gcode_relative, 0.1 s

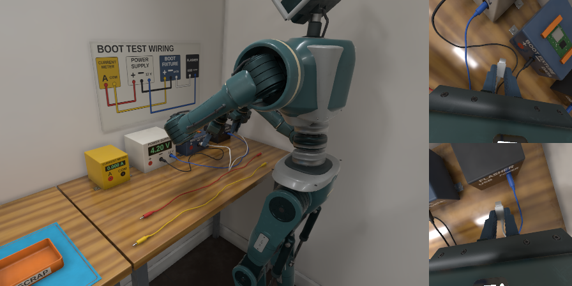R 439 -205 913, 35 -8 -93, -17 -99 2, 16. L 424 33 917, 43 13 -89, 52 -84 12, 16. Base. Camera -293 816 1359, 60 -70 -39, -75 -66 4

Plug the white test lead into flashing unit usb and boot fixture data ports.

T1 G91 G1 X-0.7 Y1.8 Z-5.2 A0.4 B0.2 C1.2 S0.5
T2 G91 G1 X1.0 Y-11.2 Z-4.8 A1.3 B-0.9 C-3.4 S0.0
